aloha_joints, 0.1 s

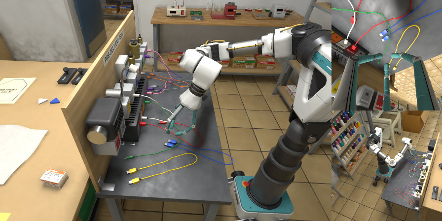R joints 71 23 -65 104 -127 98 148, 554 39 138, 38 8 -92, -20 98 0, 30, tips 0 -21 200, 18 11 200, -19 11 199. Torso joints 352. Base. Camera 561 629 740, 3 -77 -64, -100 -4 1
[1.235, 0.394, -1.143, 1.820, -2.219, 1.712, 2.579, 0.17, 0.000, -0.021, 0.200, 0.018, 0.011, 0.200, -0.019, 0.011, 0.199, 0.352, 0.000, 0.000, 0.000]

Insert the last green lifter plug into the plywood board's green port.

[1.248, 0.281, -1.161, 1.627, -2.261, 1.648, 2.513, 0.17, 0.000, -0.021, 0.199, 0.018, 0.011, 0.200, -0.019, 0.011, 0.199, 0.351, 0.000, 0.000, 0.000]
